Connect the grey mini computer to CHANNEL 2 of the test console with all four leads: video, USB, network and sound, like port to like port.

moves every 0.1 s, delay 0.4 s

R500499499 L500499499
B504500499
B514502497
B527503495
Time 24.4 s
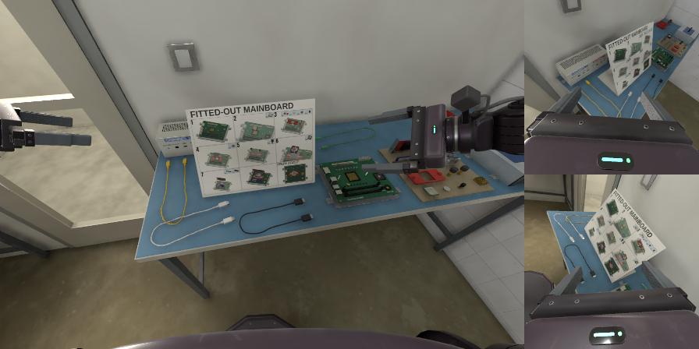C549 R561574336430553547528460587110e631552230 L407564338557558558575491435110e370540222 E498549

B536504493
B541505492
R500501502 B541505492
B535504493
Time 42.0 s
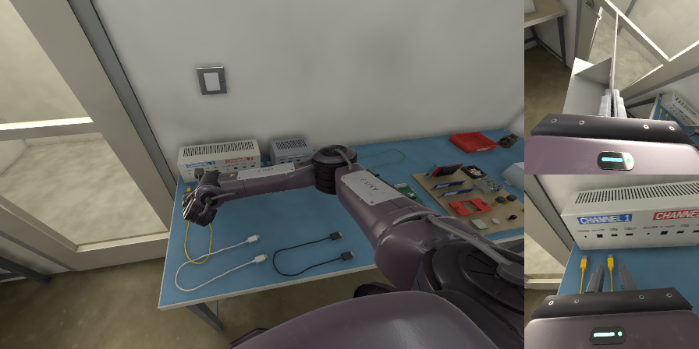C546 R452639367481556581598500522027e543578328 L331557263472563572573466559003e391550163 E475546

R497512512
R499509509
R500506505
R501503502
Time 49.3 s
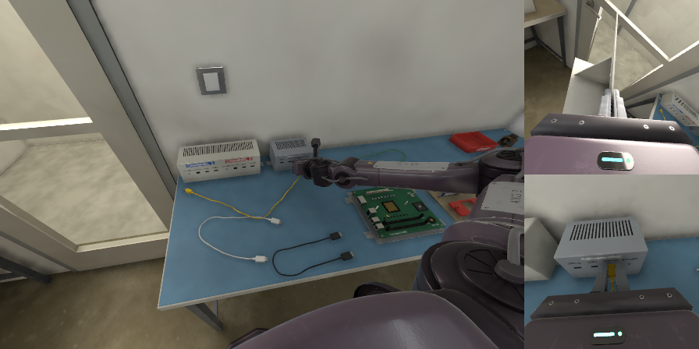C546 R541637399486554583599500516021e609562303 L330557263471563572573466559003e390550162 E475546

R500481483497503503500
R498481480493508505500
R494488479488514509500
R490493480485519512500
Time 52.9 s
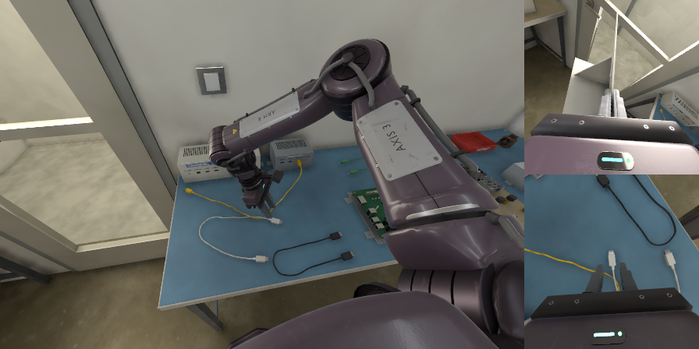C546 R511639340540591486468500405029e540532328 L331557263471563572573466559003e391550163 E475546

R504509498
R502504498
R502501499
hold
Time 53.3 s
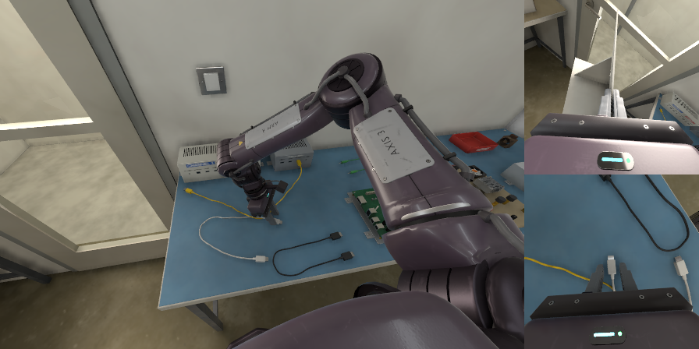C546 R514647339541590488470500404029e540537329 L331557263472563572573466559003e391550162 E475546

R502500500500500501471
hold
R501499499500500500500
hold
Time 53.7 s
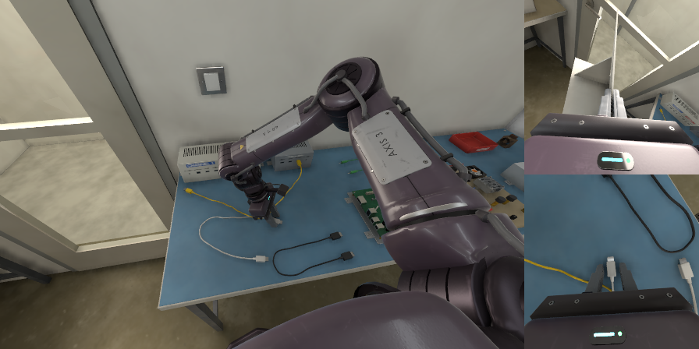C546 R514649338541591488471500404029e540537330 L331557263472563572573466559003e391550163 E475546

hold
hold
hold
hold
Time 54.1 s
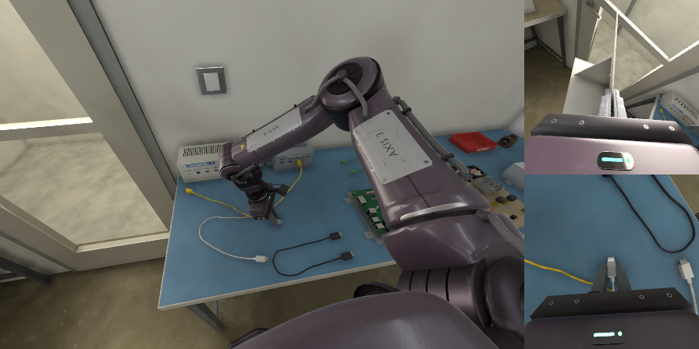C546 R514649338540591488471500404015e541537330 L331557263471563572573466559003e391550163 E475546

R501489500
R501479501500499501500e501484496
R498476503499491503500e504480495
R495477506499481506500e507480495
R493480510500475507500e508480494
R492483511501471507500e507481493
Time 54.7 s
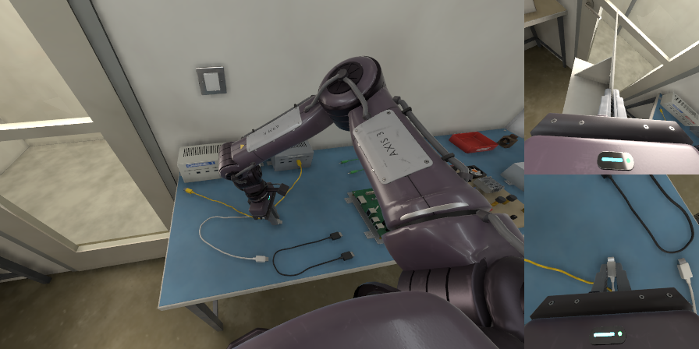C546 R514645339540591488471500404015e542534329 L331557263472563572573466559003e391550162 E475546

R490487513501470507500e507486495
R488490515502470506500e510495499
R487493517503469505500
R485496518504469503500e504502501
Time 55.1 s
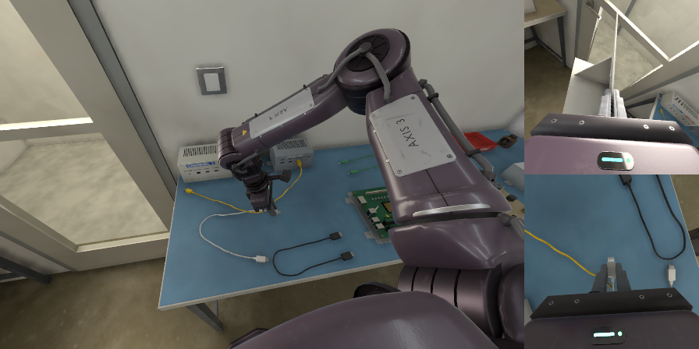C546 R511636342534594499501499400015e545525326 L331557263471563572573466559003e390550163 E475546

R484497519505469502500e504506503
R485499519505469501500e506509504
R485500520506469500500e507512505
R486501520508470499500e510518507
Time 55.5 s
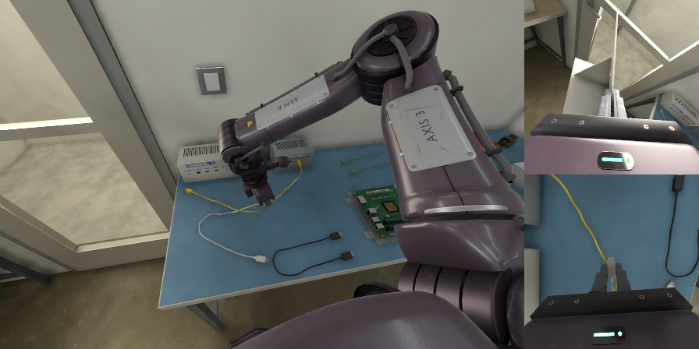C546 R505632349523596516547503412015e549523326 L331557263472563572573466559003e390550163 E475546

R487501520509470498500e512521507
R488501521509470497500e510517505
R488501521510471496500e506508502
R489501521511471495500e506509502
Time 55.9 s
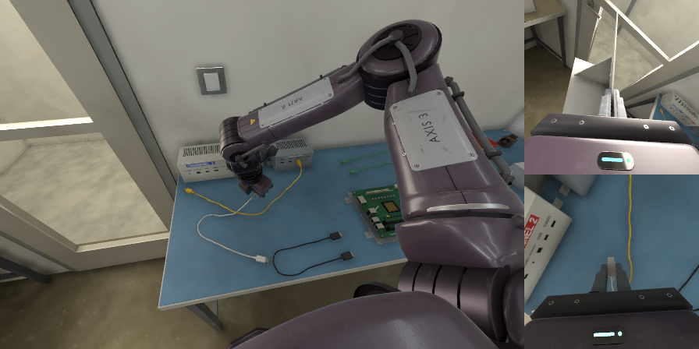C546 R498632358512594532582509443015e553529328 L331558263472563572573466559003e391550163 E475546

R490503521511472493500e508517504
R491504521511475493500e507518504
R494507520507485496500e502511502
R497508516
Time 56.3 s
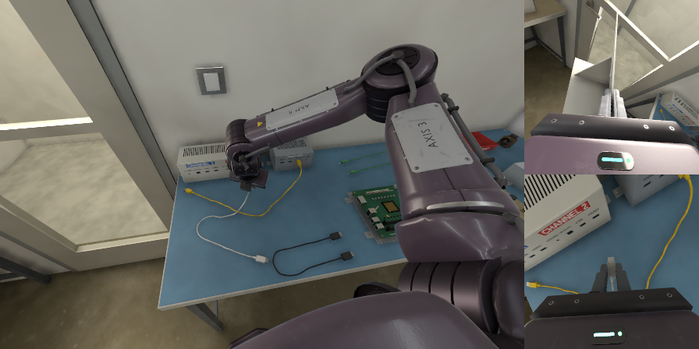C546 R492633368500588548599508486015e557534329 L331557263471563572573466559003e390550162 E475546

R498507511
R499504506
R501502502
hold
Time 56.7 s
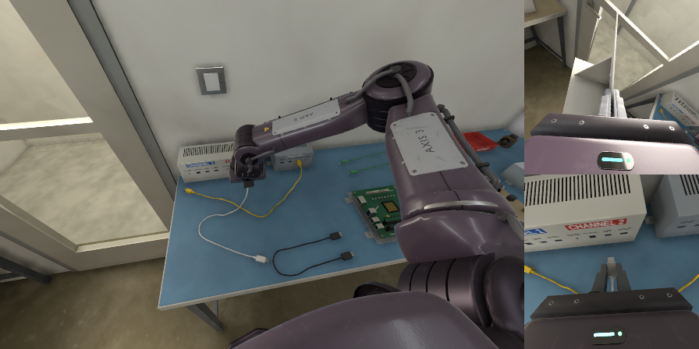C546 R489636377492582557599499515015e558539330 L331557263471563572573466559003e390550163 E475546

hold
hold
hold
R500499505497499500500
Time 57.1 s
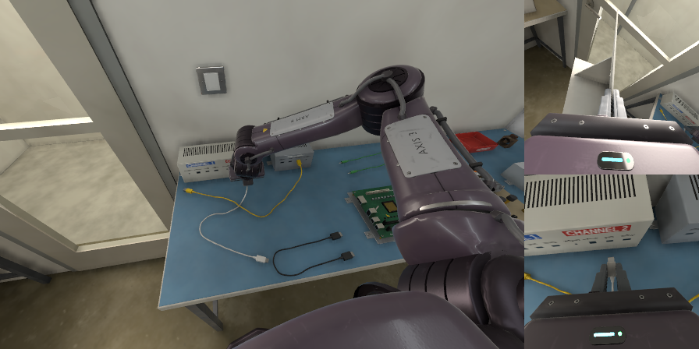C546 R488638380492582557599500515015e558540330 L331557263472563572573466559003e391550162 E475546

R499499510495499499500
R499499511494500499500
R500499510494500499500
R500498510494499499500
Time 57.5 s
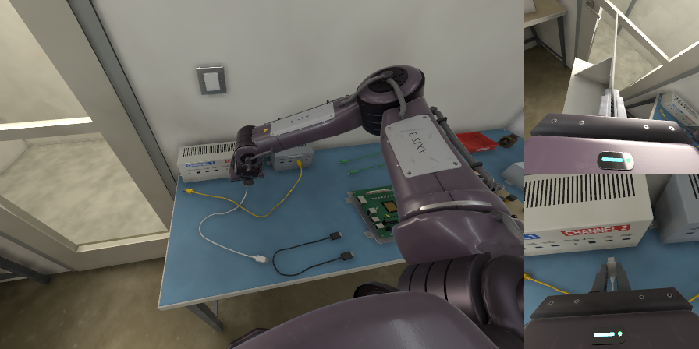C546 R488638381491583555599500516015e557540331 L331557263471563572573466559003e391550163 E475546

R500498510494499500500
R500498507496500500500
R501499503
R501499503
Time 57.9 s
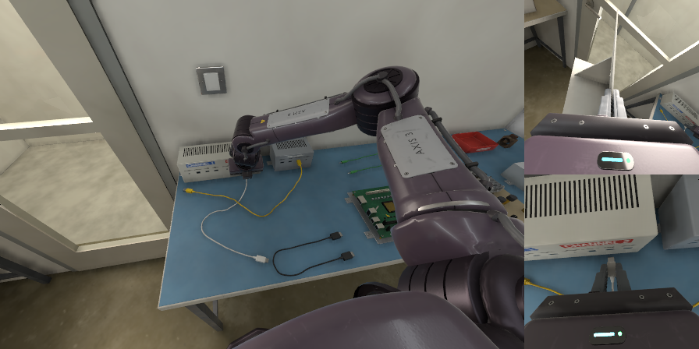C546 R487637386493588547599500516015e555541331 L331557263472563572573466559003e391550162 E475546

R500499505
R500500506
R500500509
R500500512
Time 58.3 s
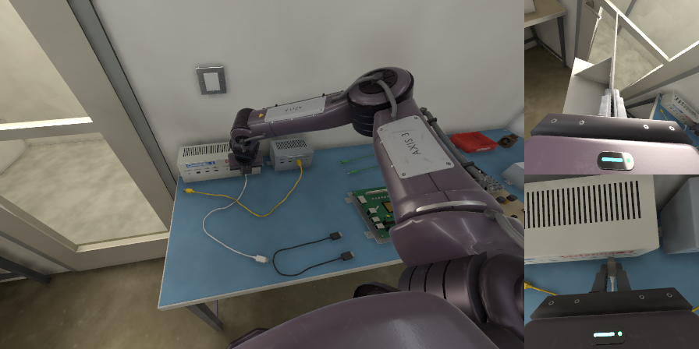C546 R487637388493590544599500517015e554541331 L331557263472563572573466559003e391550162 E475546

R500500513
R500500512
hold
R501500505
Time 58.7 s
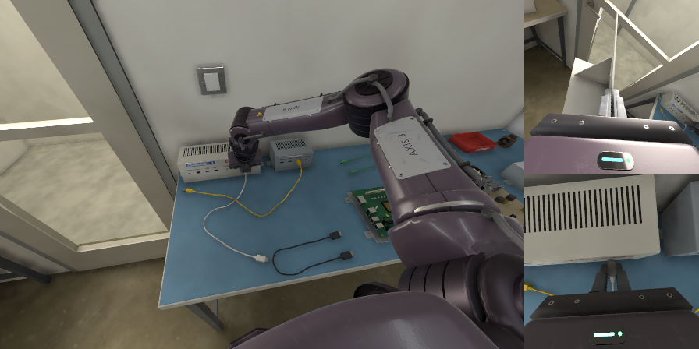C546 R486637391493590542599500517015e552542332 L331557264471563572573466559003e390550164 E475546

R502500501
R502500498
R503500497
hold
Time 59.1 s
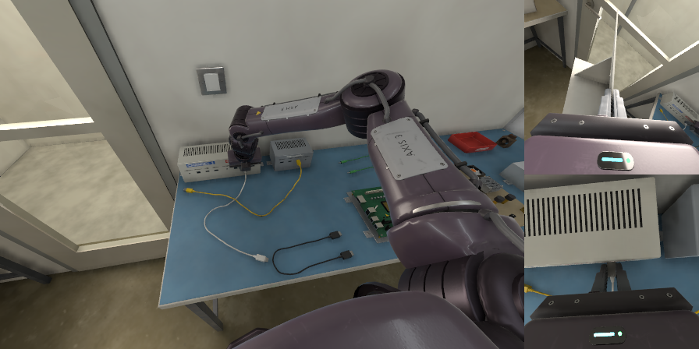C546 R486637392493590542599500517015e551542332 L330557264471563572573466559003e390550164 E475546

R503499497
hold
hold
R502499497500500500510
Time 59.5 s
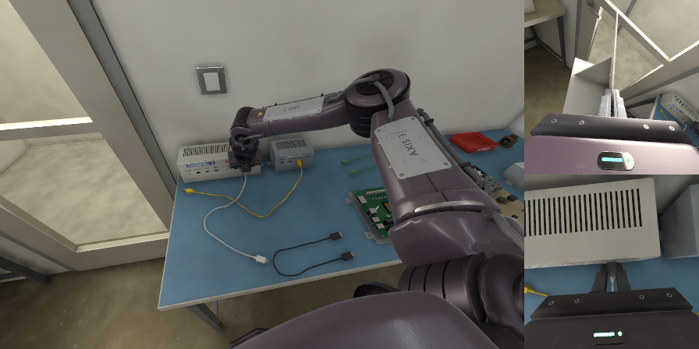C546 R487637390492589544599500517015e553542331 L331557263472563572573466559003e391550162 E475546

R502499497500500500507
hold
hold
R502499499
hold
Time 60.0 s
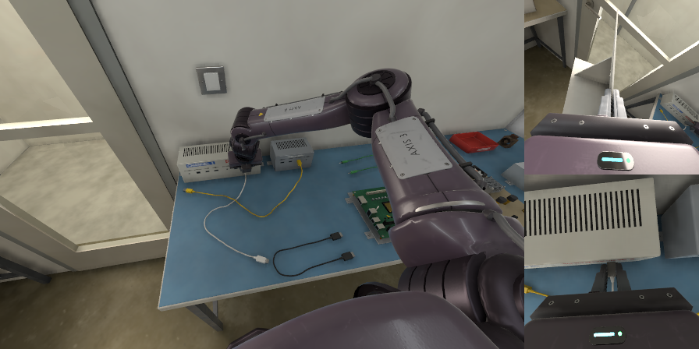C546 R487637390492589545599500517015e553541330 L331557263472563572573466559003e391550162 E475546

R502496497
R502489492
R500483487500498501511
R497480484501495502500e507486497
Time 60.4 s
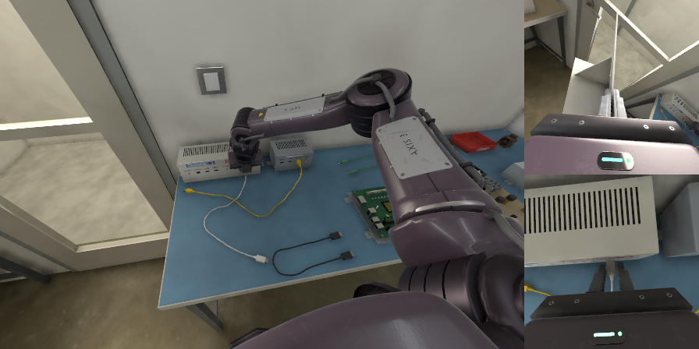C546 R487637390492589544599500517022e553542331 L331557263471563572573466559003e391550163 E475546

R491483485502492503500e507488497
R485489489503487505500
R480494492504485506500
R478497491504484506500
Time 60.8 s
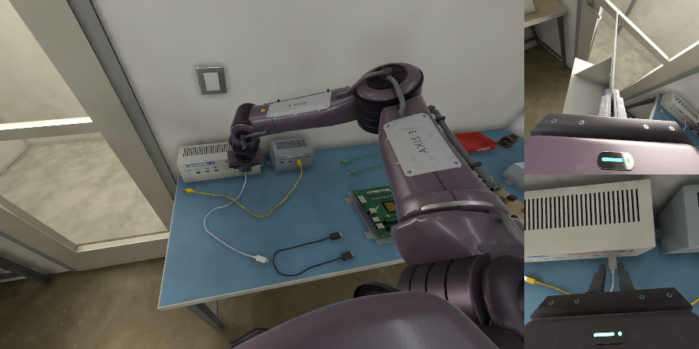C546 R486631385490589544598501520022e557537330 L331557263471563572573466559003e391550162 E475546

R475497489505484506500
R471497488506484506500
R469497487506485507500
R469498486507485507500
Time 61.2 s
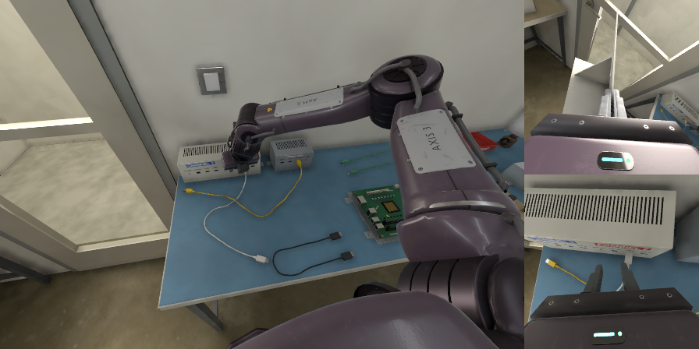C546 R477628381473585545591507541033e561536329 L331557263472563572573466559003e390550162 E475546

R471500487508485507500
R474501488508485507500e494506502
R476502490508485507500e495509502
R479504491509486507500e498518503
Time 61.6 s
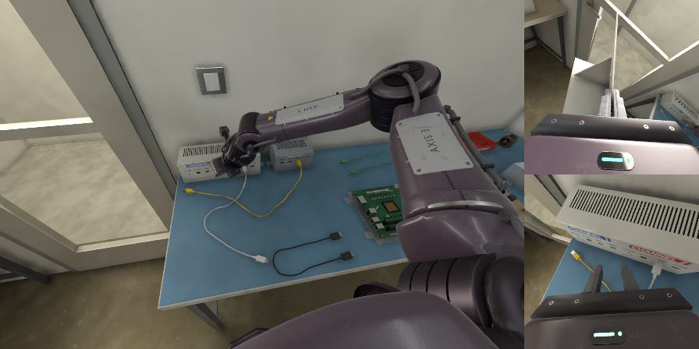C546 R463627376455577545578509562033e561539330 L331558263472563572573466559003e391550163 E475546

R481507492509487507500e499522503
R482509492510487507500e497524503
R483513493509489506500e496527502
R485518496507492505500e491527501 Le498502502
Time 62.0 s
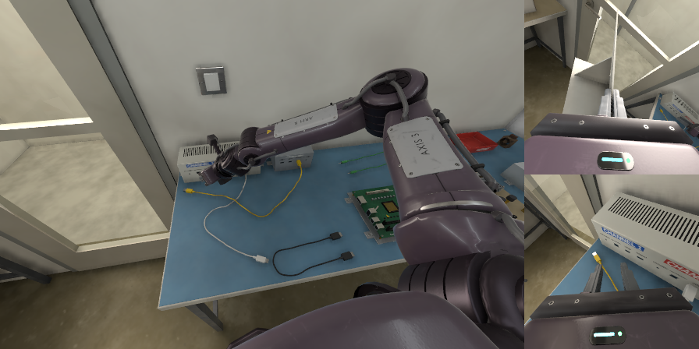C546 R451629371439567542562507579033e560543331 L331557263472563572573466559003e391550163 E475546

R489519498504495503500
R494515500
R498510500
hold
